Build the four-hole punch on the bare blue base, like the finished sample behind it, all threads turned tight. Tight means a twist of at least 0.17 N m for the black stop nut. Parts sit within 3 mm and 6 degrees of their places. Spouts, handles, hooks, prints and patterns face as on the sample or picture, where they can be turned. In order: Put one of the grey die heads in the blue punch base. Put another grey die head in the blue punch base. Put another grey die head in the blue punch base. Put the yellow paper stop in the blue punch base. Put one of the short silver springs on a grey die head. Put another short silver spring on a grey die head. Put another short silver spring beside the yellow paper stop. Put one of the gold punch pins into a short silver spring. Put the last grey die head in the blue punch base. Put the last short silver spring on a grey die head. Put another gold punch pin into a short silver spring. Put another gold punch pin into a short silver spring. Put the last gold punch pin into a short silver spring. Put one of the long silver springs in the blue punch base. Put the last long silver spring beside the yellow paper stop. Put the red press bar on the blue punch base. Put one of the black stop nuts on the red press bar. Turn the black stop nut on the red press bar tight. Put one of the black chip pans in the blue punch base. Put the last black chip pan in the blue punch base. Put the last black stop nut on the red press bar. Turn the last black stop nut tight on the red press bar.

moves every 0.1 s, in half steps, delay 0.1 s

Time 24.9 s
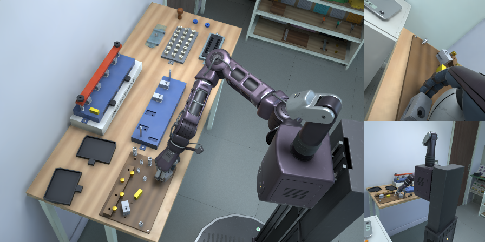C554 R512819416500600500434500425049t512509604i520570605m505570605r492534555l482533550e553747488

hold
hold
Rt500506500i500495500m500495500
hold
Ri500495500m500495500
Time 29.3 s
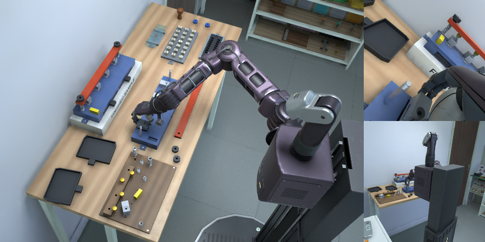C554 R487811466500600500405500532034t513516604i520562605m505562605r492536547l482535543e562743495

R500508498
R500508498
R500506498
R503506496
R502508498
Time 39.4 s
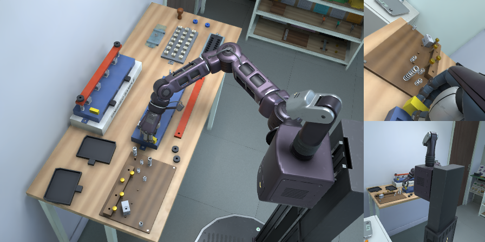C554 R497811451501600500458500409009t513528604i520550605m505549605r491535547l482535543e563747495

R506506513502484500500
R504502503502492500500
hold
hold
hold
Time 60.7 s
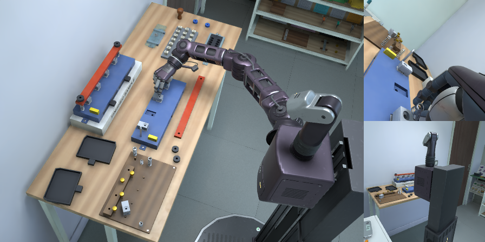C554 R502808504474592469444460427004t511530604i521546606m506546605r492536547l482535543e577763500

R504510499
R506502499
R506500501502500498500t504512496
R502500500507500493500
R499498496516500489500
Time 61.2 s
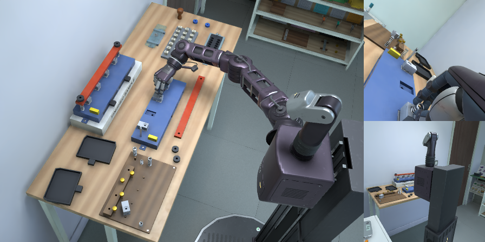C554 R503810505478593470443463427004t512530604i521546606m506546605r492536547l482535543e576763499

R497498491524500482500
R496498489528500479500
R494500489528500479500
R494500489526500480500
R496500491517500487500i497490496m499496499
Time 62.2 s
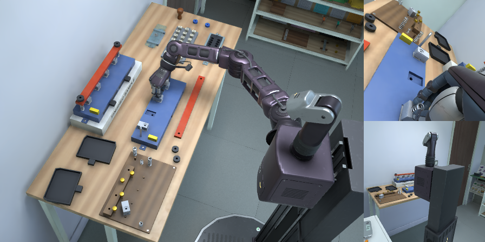C554 R502811504497600495439494421004t512529604i520547606m505546605r492536547l482535543e575758500

Rt500498500i500502500m500502500
Rt500496500i500504500m500505500
Rt501492500i500512500m500510500r500500501l500500501
Ri499511499m500509500r500497503l501498504
Rt501497500i499506499r500498505l500499503
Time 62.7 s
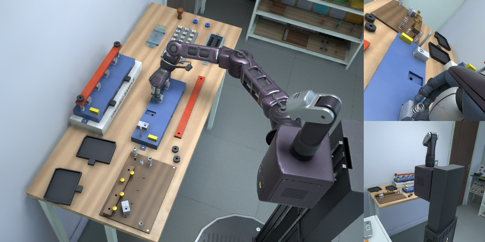C554 R502811504497600495439494421021t512522604i521557606m505555605r492535548l482535544e575758500

Ri499500499m500502500r500499503l500499504
R502488498r500500502l500499503
R502472498r500500502
R498460479502500500500l501499502
R491462446r500500502
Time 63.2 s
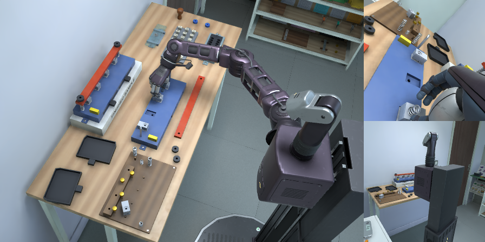C554 R502806502497600495439494421023t513522604i520557605m505557605r492534553l482533549e576756501

R487470416502500498500r500500502e511484506
R483478401502502498500e508486503
R482482395r500500501e498492500
R481484393500502498500e487496496
R481482393e477498492
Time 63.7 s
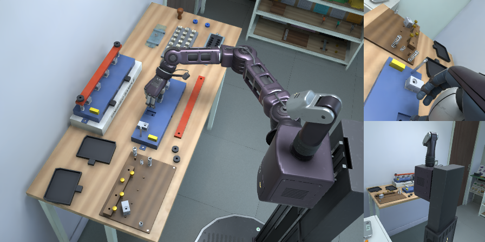C554 R498800479498600497438497422023t513522604i520557605m505557605r492533555l482532550e577753501

R481486391502502498500e470498488
R481494393e464498485
R481508393502502500500
R482522397500502500500
R483536400500502498500
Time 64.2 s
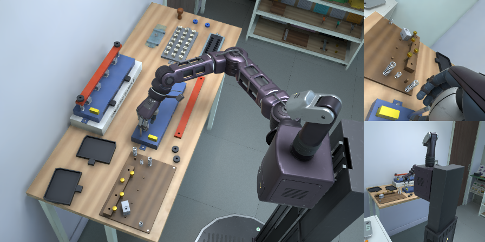C554 R492801451499600499437498423023t513522604i520557605m505557605r492533555l482532550e566754497

R484544408500502498500
R485544412502502500500
R489538427502502500500
R493526446e470508476
R495514469
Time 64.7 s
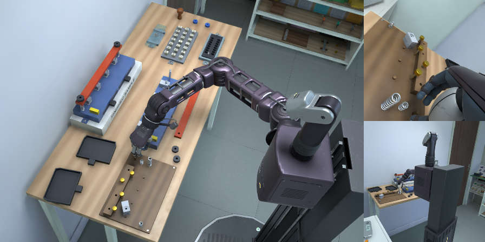C554 R489811431500600500436500423023t513522604i520557605m505557605r492533555l482532550e555759489

hold
hold
hold
hold
R503512496
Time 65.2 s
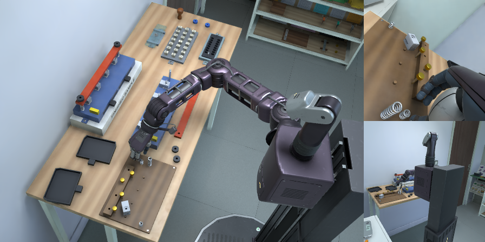C554 R488812430500600500436500424023t513522604i520557605m505557605r492533555l482532550e555759488

R503524496
R500536498
R500538500
R500534498
R502524498
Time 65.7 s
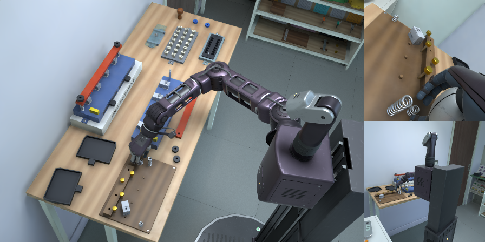C554 R488820430500600500436500424023t513522604i520557605m505557605r492533555l482532550e554763487

hold
R503502496
hold
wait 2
Rt500505500i500496500m500495500
hold
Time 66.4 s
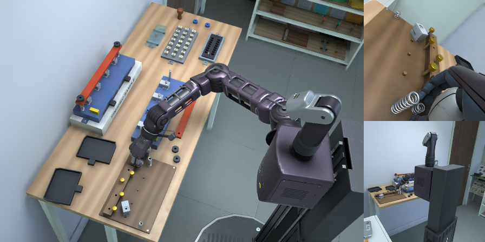C554 R489822430500600500436500424021t513523604i520556605m505556605r492533555l482532550e554763487

Ri500495500m500495500
Rt500504500i500495500m500495500
Rt500504500i500495500m500495500
Rt500504500i500495500m500495500
Rt500501500i500495500m500495500
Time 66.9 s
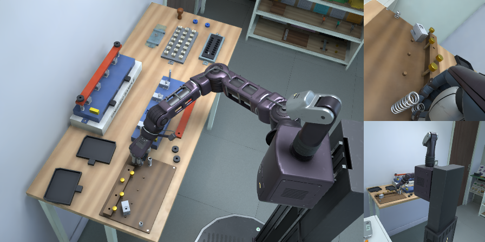C554 R489822430500600500436500424008t513528605i520549606m505548606r492533555l482532550e554763487

Rt500503499i500499499m500499499
Rt501508498i499498499m500498498r500500499l500501499
Rt501513495i499497498m500496497r500500498l500500498
R500488498t501513495i499495498m500495497r500500497
R500470498t501512496i499494498m500494497l501500498
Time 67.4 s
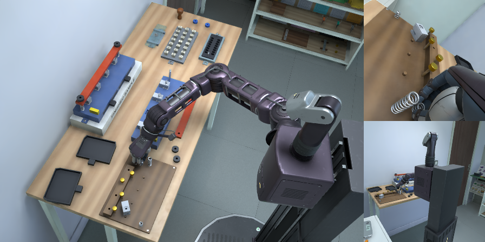C554 R488821430500600500436500424005t513531604i520548605m505548605r492533553l482533548e554763487

R501450508498504502500t500510497m499493497r500500498l501501498
R503438527495510507500r500500498
R505434550490518512500r500500498l500500498
R506434568487524516500
R505436574485528518500t501511496r500500498l500500498
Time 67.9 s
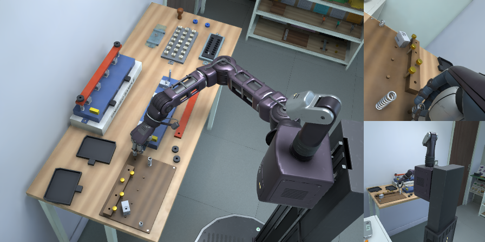C554 R489806439492599494428490432005t513530604i520547605m505547605r492533550l482533545e563758494

R505436576482530519500e574474542
R507450576484528520500
R507472576486528520500r499501499l500501499
R505504572488526520500
R505540564489524518500
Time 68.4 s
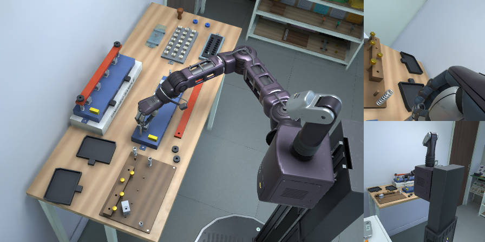C554 R489796459472595485417468455004t513530604i520547605m505547605r492534548l482534544e581754503

R503556549494518513500
R501550529496512509500t500511497r500501499l500501499
R500532512
R502516502500502502500
hold
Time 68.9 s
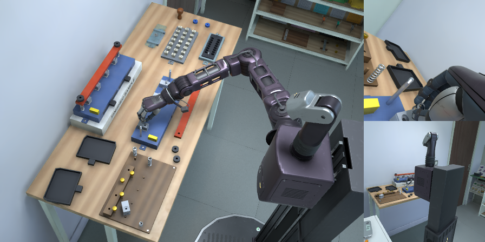C554 R489807467463592484416460464005t513530604i520547605m505547605r492535547l482535543e585757503

hold
hold
R505508495
R509516494500502498500
R509516496
R507510497
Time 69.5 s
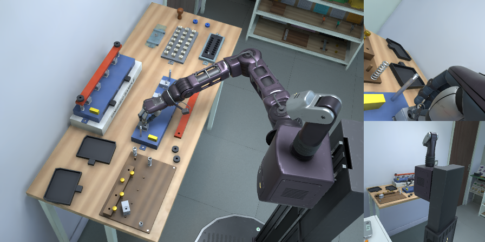C554 R490809466464592485415461465005t513530604i520547605m505547605r492535547l482535543e585758503

R506506499
R506502499500500498500
R502498498504500491500
R499498496507500483500t499511496m500495498r500501500
R495500495511500473500
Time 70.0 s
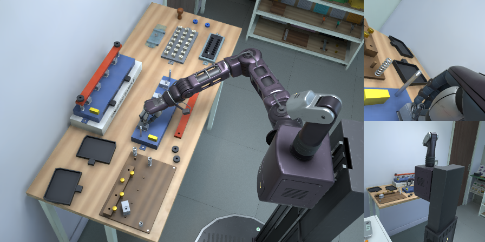C554 R491810467470594487413467464005t513530604i520547605m505547605r492535547l482535543e584758503

R491500494514500468500
R489500492514500466500
R489502492514500470500
R495500495509500481500
hold
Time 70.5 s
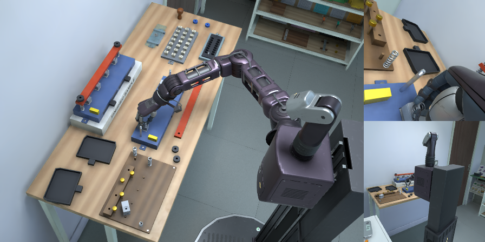C554 R490811466494600498408494462005t512531604i520547605m505548606r492536547l482535543e574757500

R502500498500500498500
R500500498m500493497
hold
hold
hold
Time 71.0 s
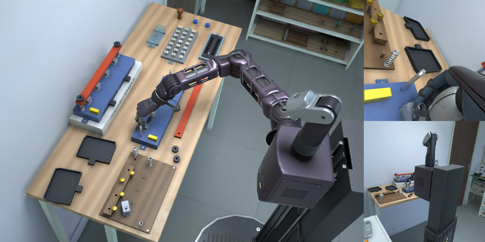C554 R490811466495600498408495462005t512530604i520547605m505548606r492536547l482535543e574757500

Rt501508498i499496499m500495498
Rt500503499i500499499m500498499
Rt500499500i500501500m500501500
Rt500497500i500503500m500503500
Rt500495500i500505500m500505500
Rt500490500i500510500m500511500r500500501l500499503
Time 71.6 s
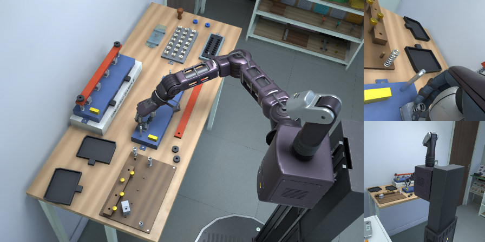C554 R490811466495600498408495462011t512527604i520550605m505551606r492536547l482535543e574757500

Rt501493500i500508500m500508500r500498505
Rt501496500r500499504l501498505
Ri500501500l500500503
Rm500499500r500500502l500500502
R500494498l500500501
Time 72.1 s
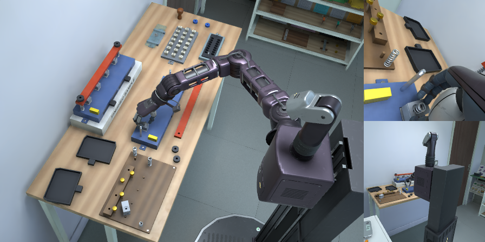C554 R490811466495600498408495462026t513520604i520558605m505559606r492535552l482534548e574757500

R500478498r500500502l500500501e500486502
R501458494r500500502l500500501
R496436475500496500500
R490424454500490500500
R483442424500484498500r500500501
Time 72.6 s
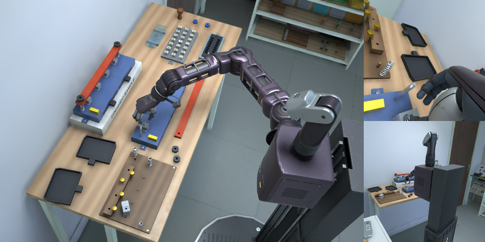C554 R489799462495600498409495459025t513520604i520558605m505558606r492534554l481534549e572753500

R477470402502480498500
R474496394502476498500r500499501e433502464
R474508394502474498500e432506457
R475514392500474498500l501499501e432508451
R475516388500474500500
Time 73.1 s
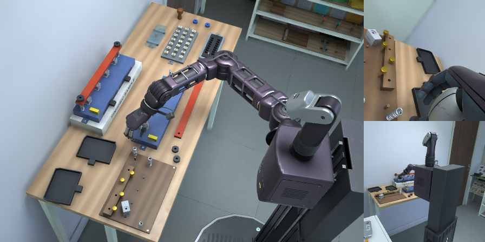C554 R482797436498600498419497441025t513520604i520558605m505558606r492533556l482533549e555753490

R475516388500476500500
R475516390502476498500
R475516390502476498500
R475518388502476500500
R475516390500476500500e445508413
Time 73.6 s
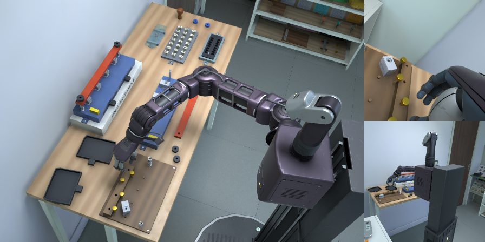C554 R475802407499600499434499425025t513520604i520558605m505558606r492533556l482533550e539757471

R475516390500476500500e453506410
R476514396500478500500
R480514405502478500500
R485510426502484500500
R491506450500490500500
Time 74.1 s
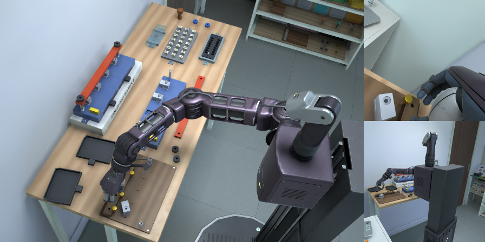C554 R469806383501600500450501413025t513520604i520558605m505558606r492533556l482533550e529759447

R496502475500494500500
hold
R500498498500500502500
hold
hold
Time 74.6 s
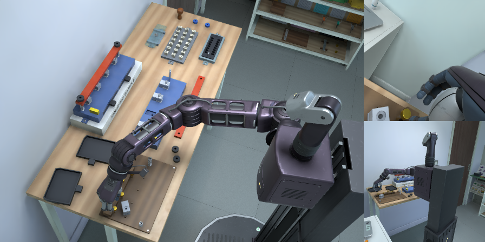C554 R469806379500600500452500412025t513520604i520558605m505558606r492533556l482533550e528760444

R502512498
R504524499
R504536499
R502540498
R502534498
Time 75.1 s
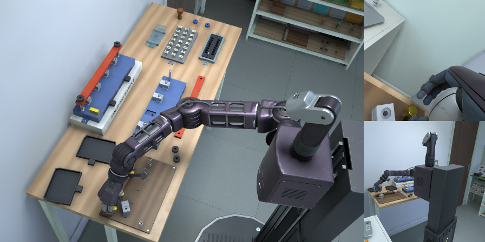C554 R469813379500600500452500412025t513520604i520558605m505558606r492533556l482533550e529763443

R502524498
hold
hold
R502500498
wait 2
Rt500505500i500496500m500494500
